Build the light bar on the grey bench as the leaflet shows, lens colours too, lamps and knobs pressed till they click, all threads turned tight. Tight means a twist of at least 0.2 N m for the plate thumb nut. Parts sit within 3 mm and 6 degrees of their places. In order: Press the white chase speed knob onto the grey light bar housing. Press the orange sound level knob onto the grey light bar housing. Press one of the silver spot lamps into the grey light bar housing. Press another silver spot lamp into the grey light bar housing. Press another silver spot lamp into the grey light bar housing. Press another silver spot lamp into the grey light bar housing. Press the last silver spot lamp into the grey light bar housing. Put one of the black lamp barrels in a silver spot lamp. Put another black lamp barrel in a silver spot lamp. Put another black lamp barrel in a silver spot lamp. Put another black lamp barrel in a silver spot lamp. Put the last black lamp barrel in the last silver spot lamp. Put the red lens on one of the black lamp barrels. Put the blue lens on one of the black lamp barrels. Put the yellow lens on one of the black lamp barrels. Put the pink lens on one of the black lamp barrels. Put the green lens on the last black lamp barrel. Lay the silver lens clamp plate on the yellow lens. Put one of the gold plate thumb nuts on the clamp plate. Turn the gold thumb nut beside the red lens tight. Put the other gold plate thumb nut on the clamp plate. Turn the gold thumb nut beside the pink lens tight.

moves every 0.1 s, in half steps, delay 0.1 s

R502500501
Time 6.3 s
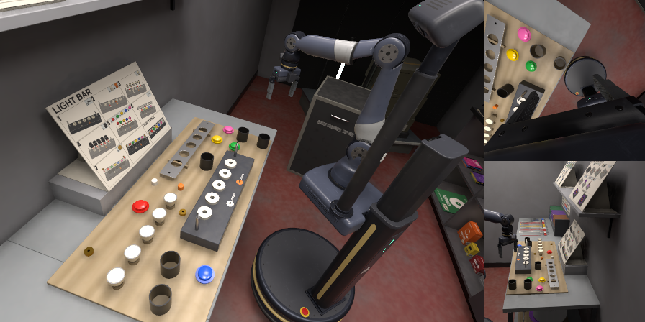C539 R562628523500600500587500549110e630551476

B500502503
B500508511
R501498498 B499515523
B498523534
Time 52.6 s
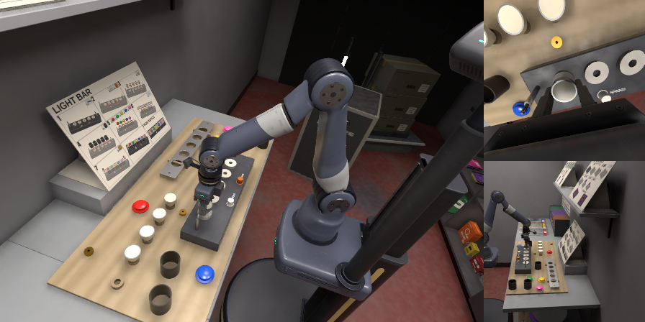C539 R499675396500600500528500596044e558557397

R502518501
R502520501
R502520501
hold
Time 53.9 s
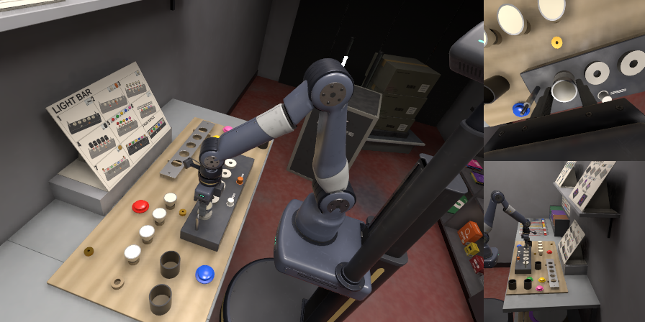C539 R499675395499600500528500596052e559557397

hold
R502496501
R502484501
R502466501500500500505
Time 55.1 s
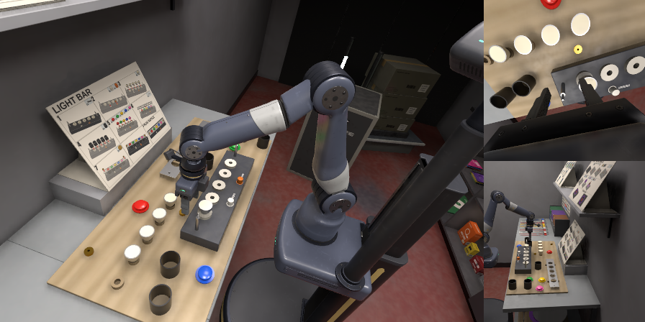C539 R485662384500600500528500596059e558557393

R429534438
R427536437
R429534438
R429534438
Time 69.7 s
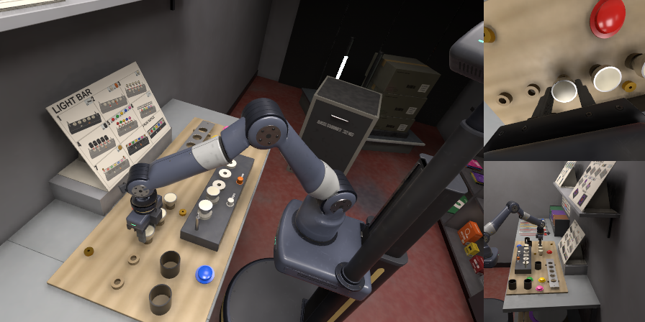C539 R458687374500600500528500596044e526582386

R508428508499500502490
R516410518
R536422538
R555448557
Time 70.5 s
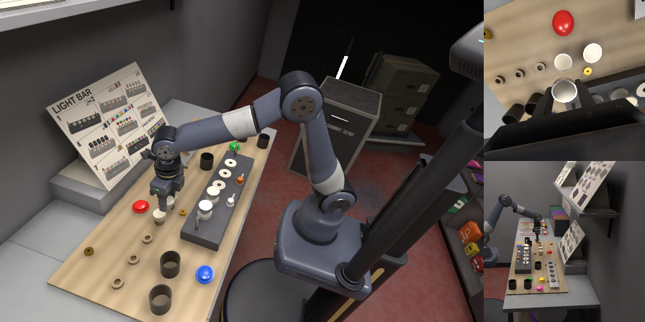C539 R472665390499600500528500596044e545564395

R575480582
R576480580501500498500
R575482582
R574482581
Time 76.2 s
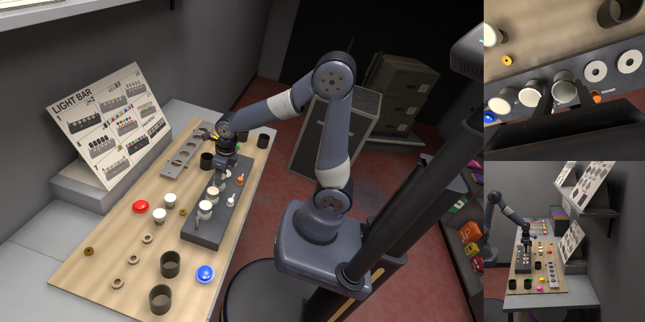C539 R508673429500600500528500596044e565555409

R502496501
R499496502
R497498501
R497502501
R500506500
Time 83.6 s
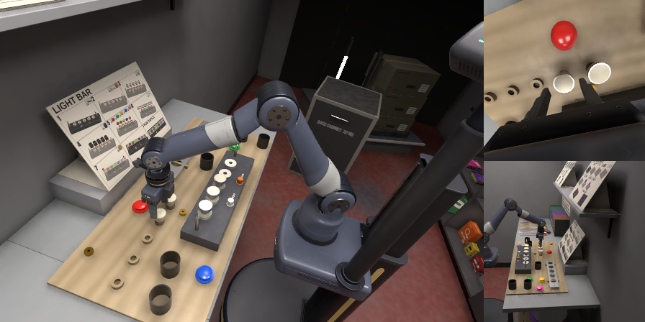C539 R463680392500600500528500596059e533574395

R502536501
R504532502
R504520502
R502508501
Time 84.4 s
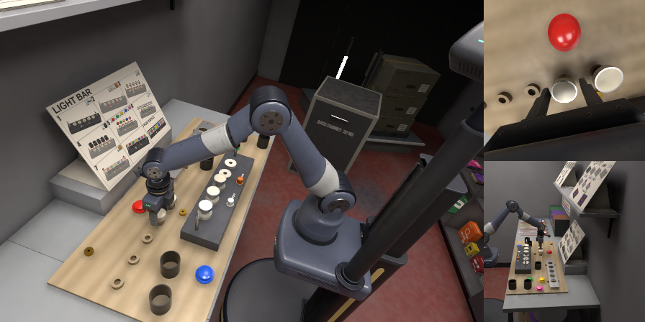C539 R463688391500600500528500596057e529578395

hold
hold
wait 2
R502480501
R504458502
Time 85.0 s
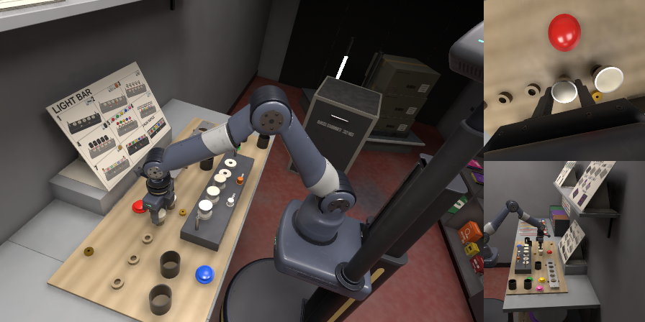C539 R463688391500600500528500596044e529577395

R508428508
R516412518
R536422538
R555448557501500498500
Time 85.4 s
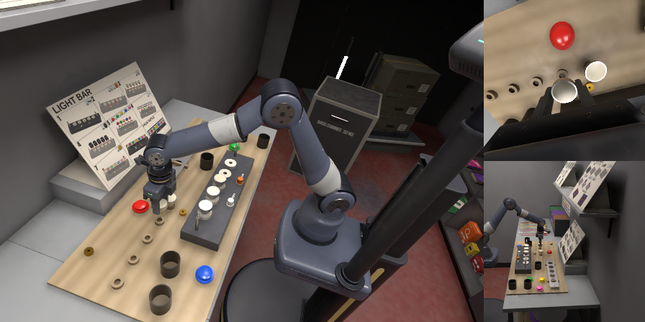C539 R464674393499600500527501596044e536571396

R565468570
R572478575
R573482578
R576480580
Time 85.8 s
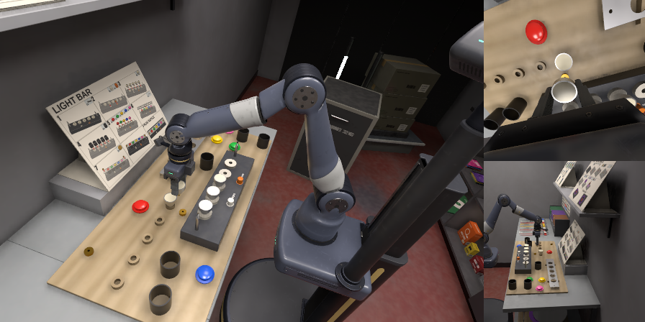C539 R477666407500600500527500596044e548562402

R574480579
R573482578
R574482579
R574482579
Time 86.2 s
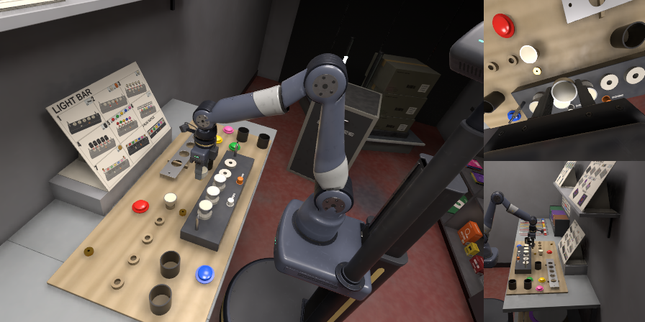C539 R493662424499600500527500596044e561556407

R573484578
R568492574
R552522556
R536550538
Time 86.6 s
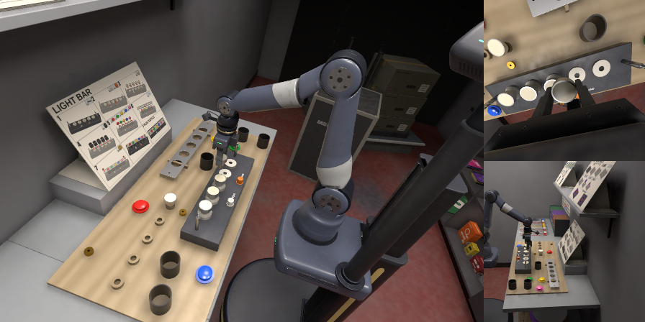C539 R508659441499600500527500596044e571553410

R518554519
R506538507
R502520501
hold
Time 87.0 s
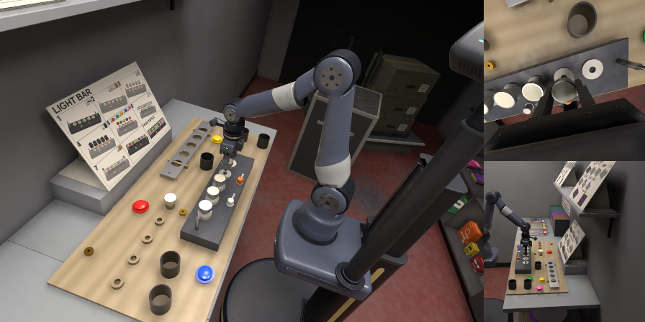C539 R513669446500600500527500596044e568555414

hold
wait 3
R498500499
hold
hold
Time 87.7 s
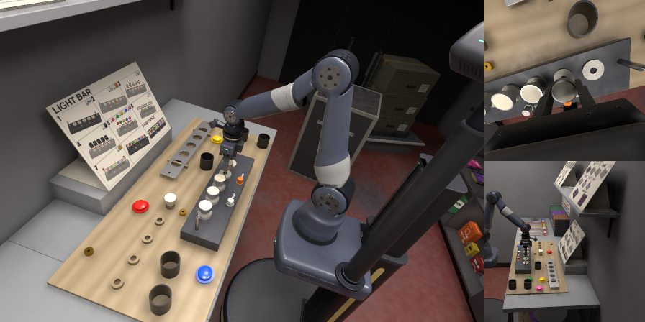C539 R513670446500600500528500596044e567555414

hold
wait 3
R502506501
R502512501
R502514501
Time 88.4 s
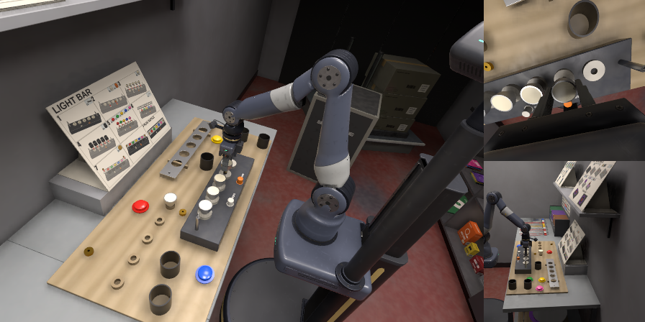C539 R513671446500600500527500596044e567555415

R503512499
R503512499
R500508500
R500506500
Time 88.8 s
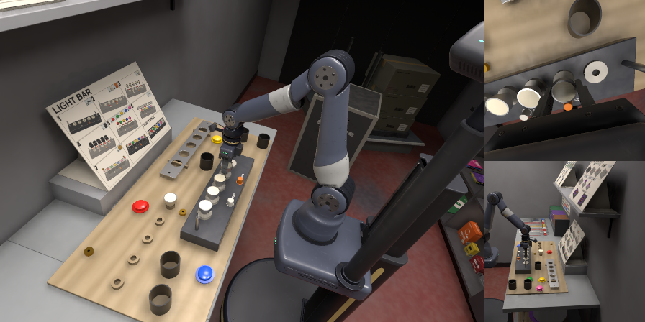C539 R513674446500600500528500596044e565556415

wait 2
R502498501
hold
R502504501
R502510501
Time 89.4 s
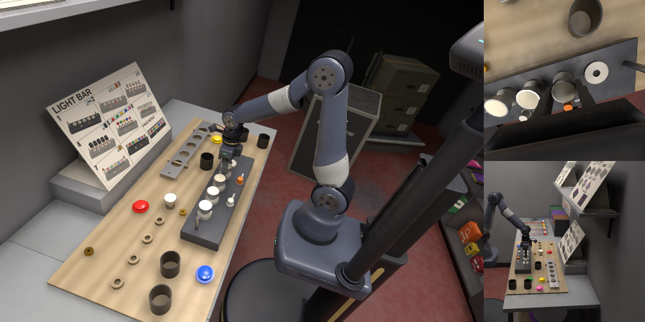C539 R513675446500600500528500596044e564556416

R500514500
R501514498
R501518498
R501522498
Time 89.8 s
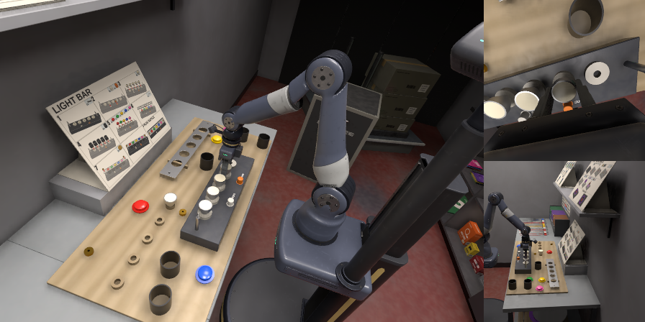C539 R513676446500600500528500596044e564557416

hold
R503520499
R503514499498500499500
R503506499
R503500499
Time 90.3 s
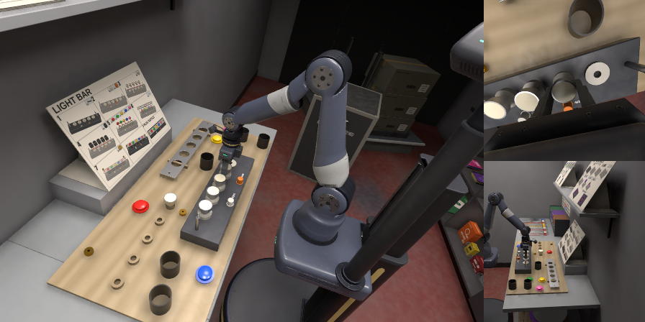C539 R513676446499600500528500596044e564557416

R503496499
R503494499
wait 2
R503494499498500499510
hold
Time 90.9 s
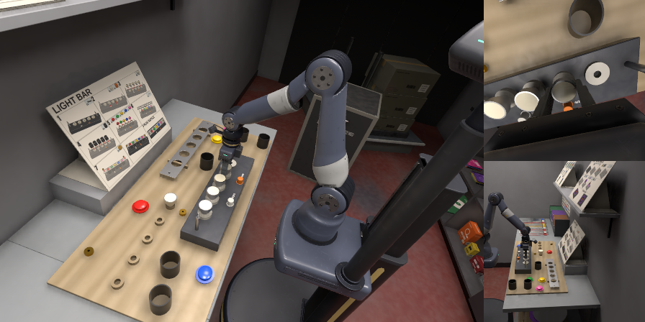C539 R513676446500600500528500596044e564557416

hold
R500498500
R500490500
R502474501
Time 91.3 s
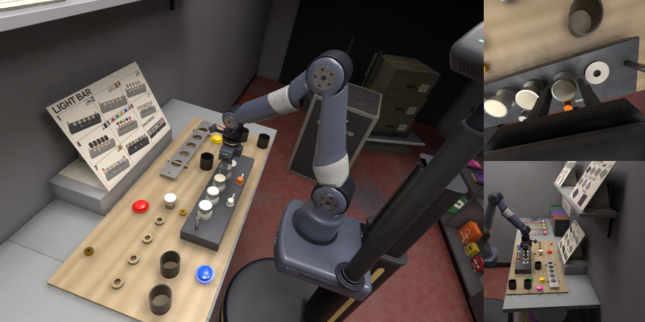C539 R513675446500600500528500596054e564556416

R499454497500500500505
R493438495
R478448481
R453480462
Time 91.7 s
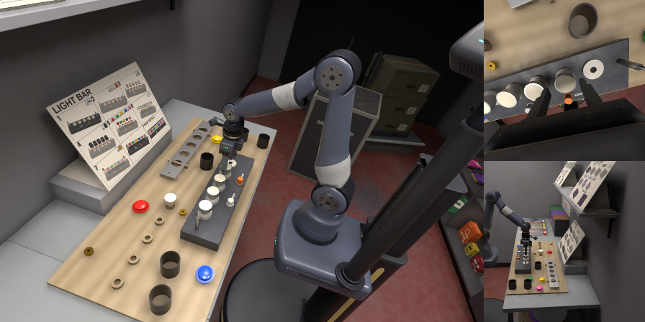C539 R512666445500600500528500596059e569554413

R434510447
R426526441500500500500
R423530437
R421532437
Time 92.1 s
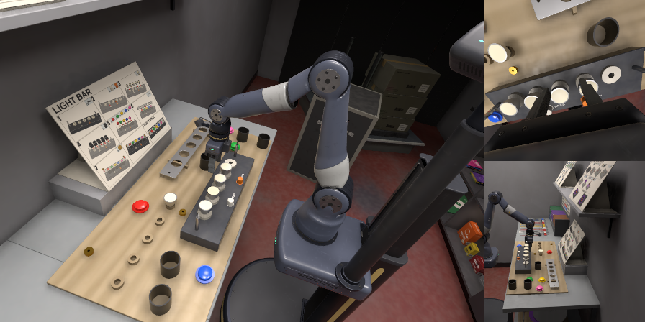C539 R500666435500600500528500596059e562556411

R423532437
R423530437
R423530437
R427528442
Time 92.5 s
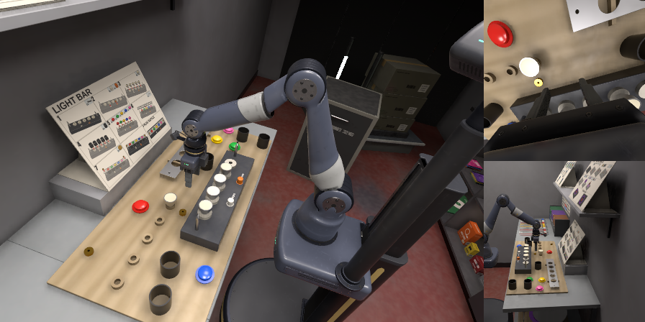C539 R482673421501600500528500596059e547563408

R439524449
R460516467
R479508482
R493502495
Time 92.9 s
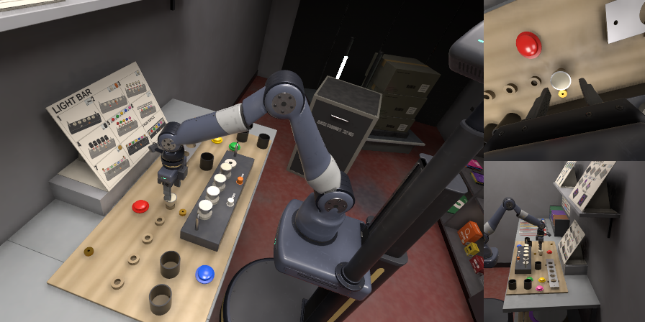C539 R469678410501600500527500596059e537571404

hold
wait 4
R504498502
hold
hold
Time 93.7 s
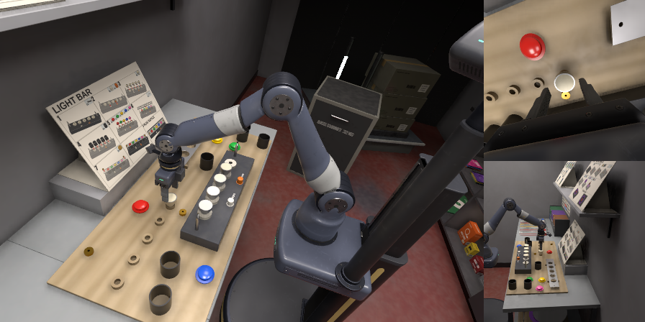C539 R468678409500600500527500596059e536571403

hold
R502508501
R504520502
R504532502
R502536501
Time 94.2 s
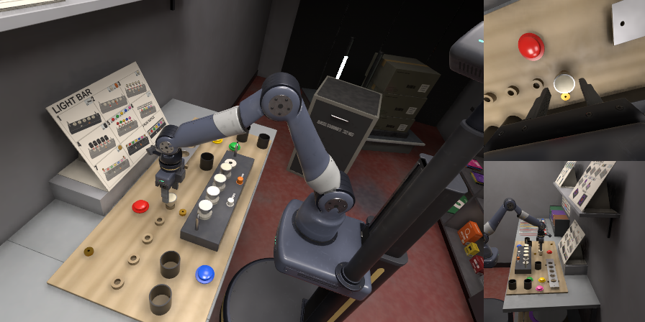C539 R468681410500600500528500596059e535572404

R502530501
R503520499
R502508501
hold
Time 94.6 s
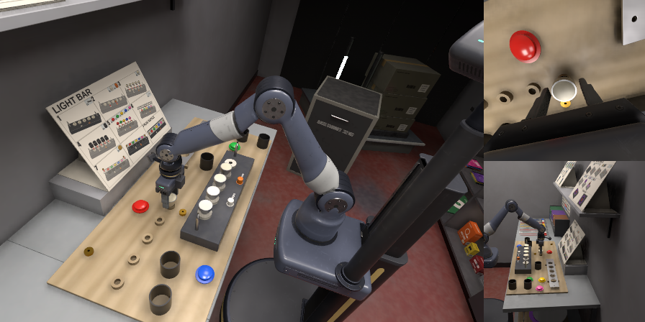C539 R468687410500600500528500596059e532575404

hold
R502498501500500500471
hold
hold
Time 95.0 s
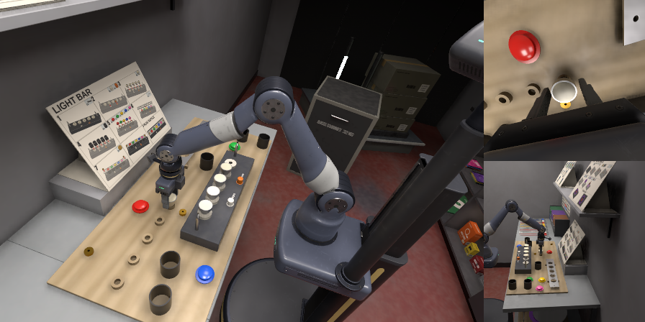C539 R468688410500600500528500596053e532575404

hold
hold
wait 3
R504480500
R504458502
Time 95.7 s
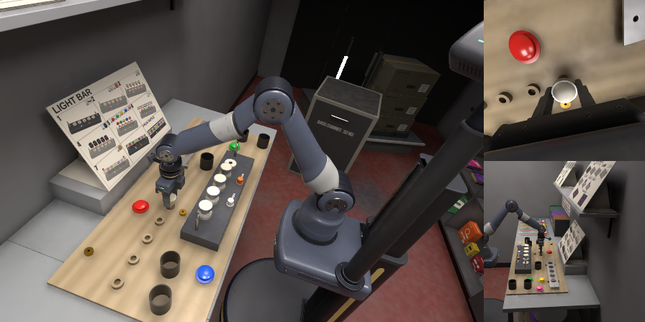C539 R468687410500600500528500596044e532575404

R509430509
R522416520
R542428543
R559452564
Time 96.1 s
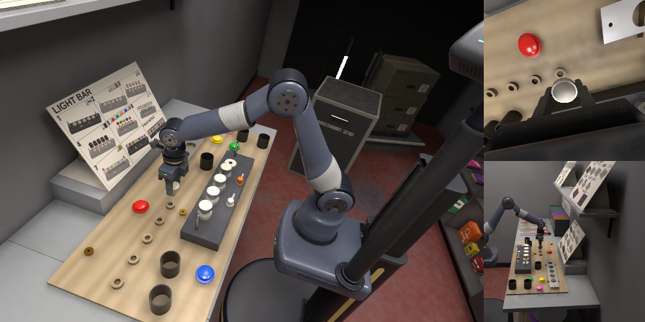C539 R471672413500600500527500596044e539569404

R568468574
R572472575
R573476576
R573476578
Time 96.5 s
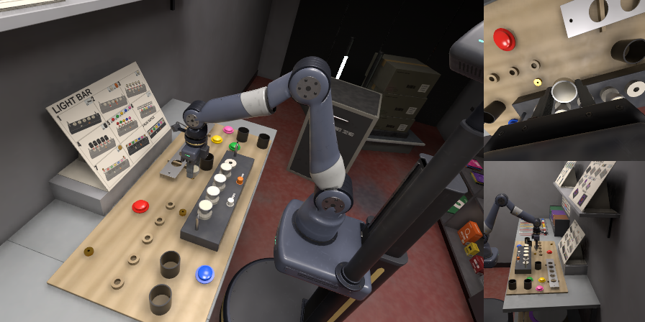C539 R486666428500600499527501596044e552561409

R574476579
R573474576
R574474579
R572476575
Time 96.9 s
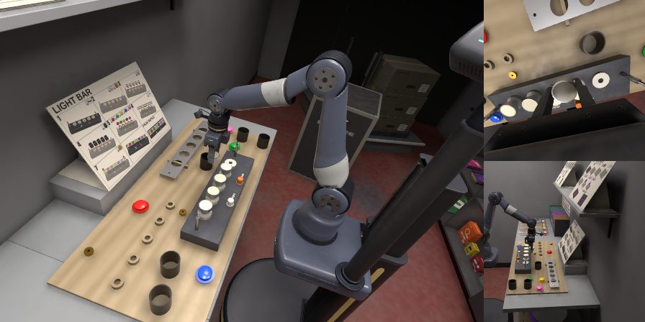C539 R501660445499600499527501596044e563556413

R569482572
R561496564
R543530545
R526560529
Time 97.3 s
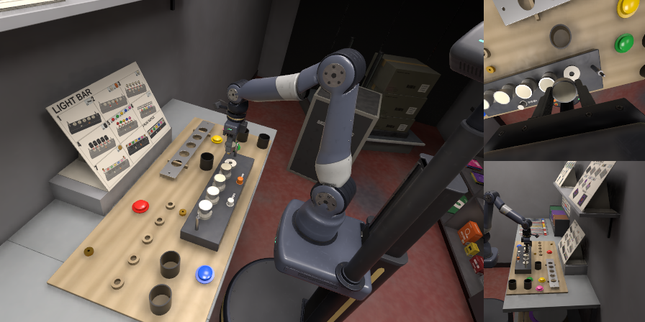C539 R515659460499600500527500596044e571554416

R513560515
R505542504
R502520501
hold
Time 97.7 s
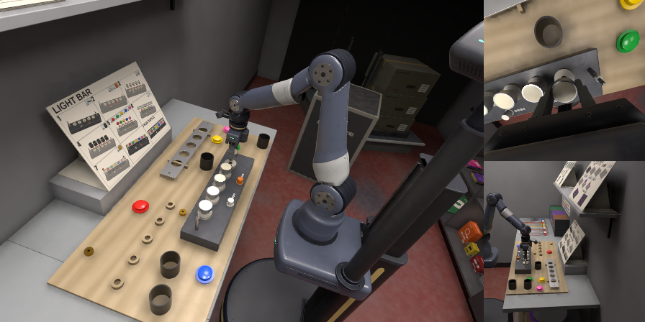C539 R518670463500600500527500596044e567557421

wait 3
R501500498
R499500497
hold
hold
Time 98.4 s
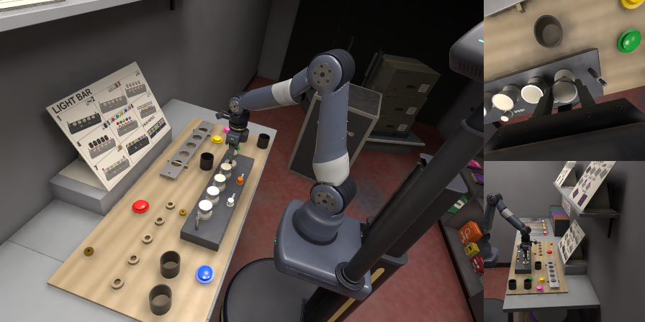C539 R518670463500600500528500596044e567557422

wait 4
R502506501
R502512501
R502514501
R502512501
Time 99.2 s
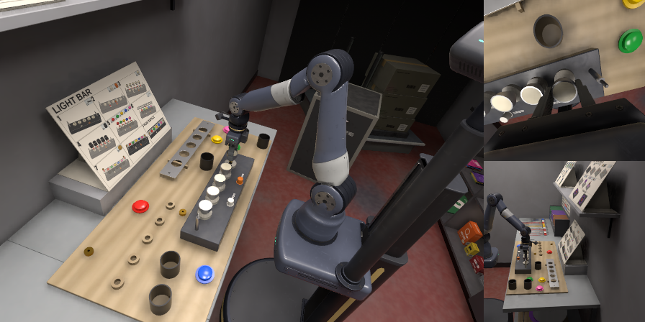C539 R518672463500600500528500596044e566557422

R502512501
R502508501
R500504500
hold
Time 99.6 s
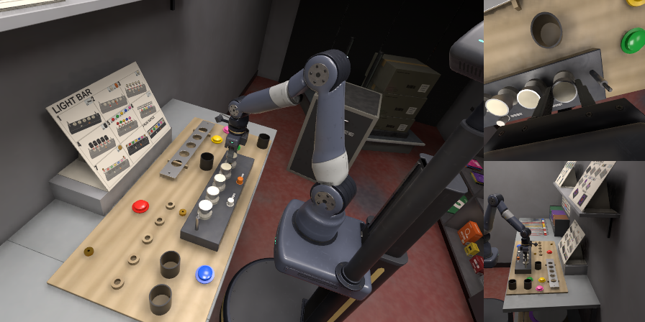C539 R518674463500600500528500596044e565558423

hold
R503504499
R503510499
R500514500
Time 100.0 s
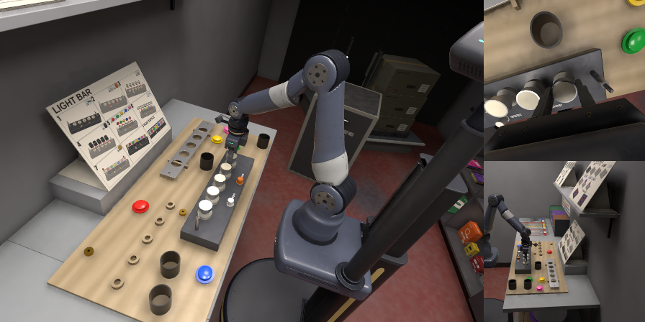C539 R518675463500600500528500596044e565558424

R500514500
R500518500
R500522500
hold
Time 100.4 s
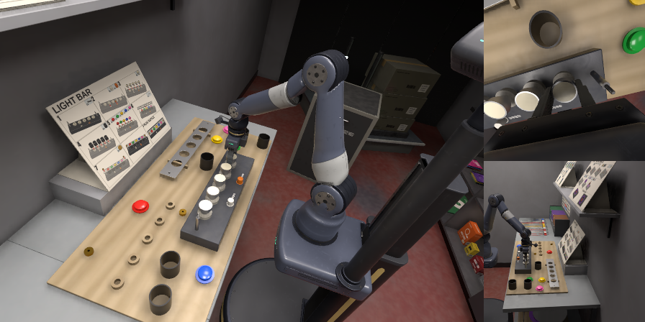C539 R518676463500600500528500596044e564559424

hold
R500514500
R500506500
R500500500
R500496500
R500494500
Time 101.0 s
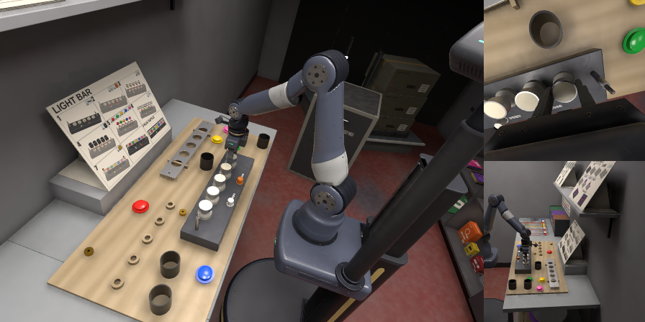C539 R518676463500600500528500596044e564559424

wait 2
R500494500500500500510
hold
R503496499
hold
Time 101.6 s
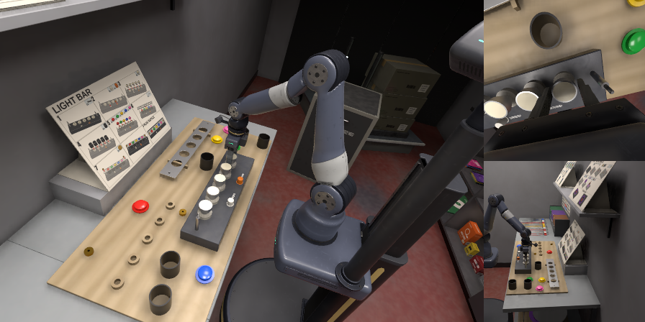C539 R517675463500600501528500596054e565558424

R503492499
R503474499
R500448500
R500420500
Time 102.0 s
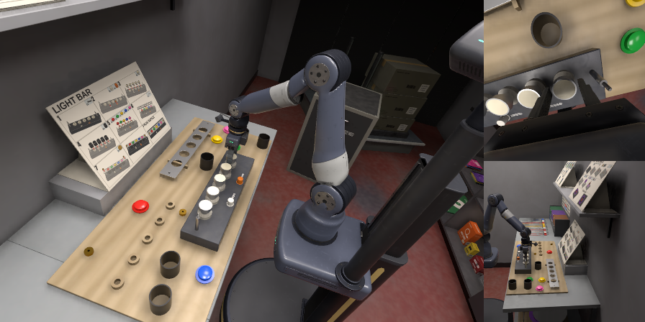C539 R518673463500600500528500596054e566558423

R502414510500498500518
R508430527500494500500
R513460554498488499500
R519496581498482499500
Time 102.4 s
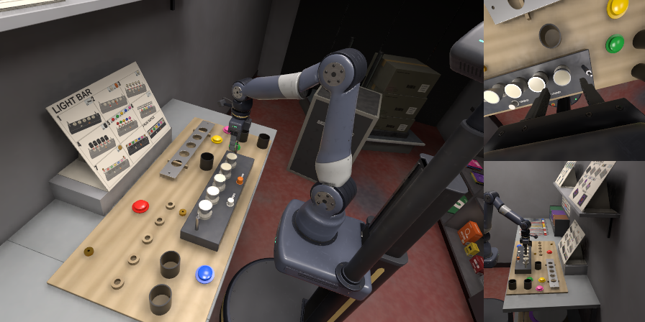C539 R518656466500600501526500597066e573554418

R522518597500478500500
R523524600500478500500
R523524600500478500500
R522526599502476501500
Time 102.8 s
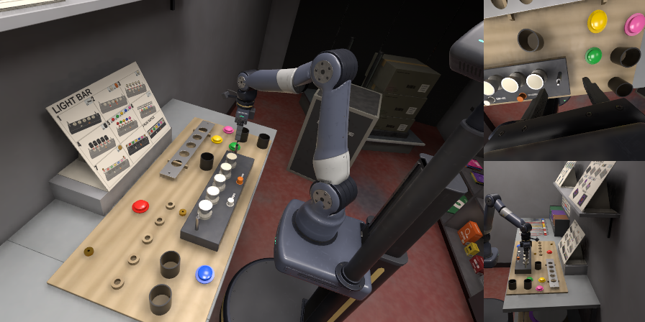C539 R523658485500600499511501599072e570558429

R522524599502476501500
R524524598503478499500
R524524598503478499500
R522524599500478500500
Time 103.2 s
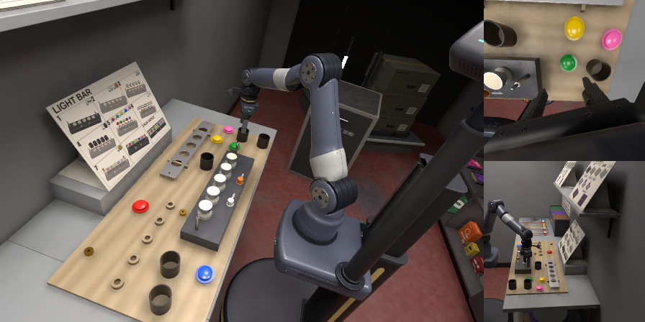C539 R527663507500600500493500600072e567567443

R519530590500480500500
R516542568502484501500
R512546542502490501500
R505542518
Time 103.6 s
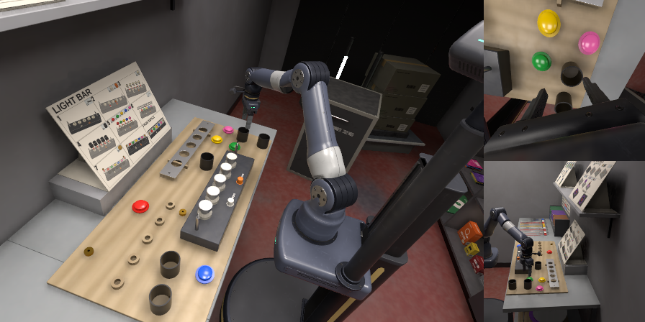C539 R532670526500600499478501598072e566578457

R501526503
R499510497
hold
hold
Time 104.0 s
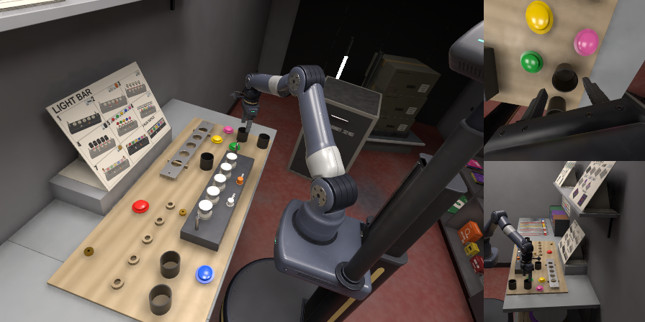C539 R532676529500600500476500597072e565581461

hold
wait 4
R498512499500498500500
R496526500
R495536502
